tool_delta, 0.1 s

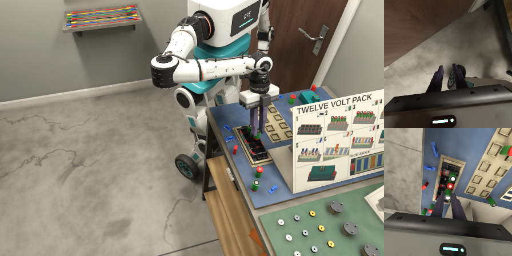R 246 718 634, 11 96 -26, 92 0 39, 21. L 422 1303 1338, 0 100 0, -13 0 -99, 30. Base. Camera 1672, 0 74 67, 100 0 0

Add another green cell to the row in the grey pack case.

R500501502500500500479 L500500500 B500500500
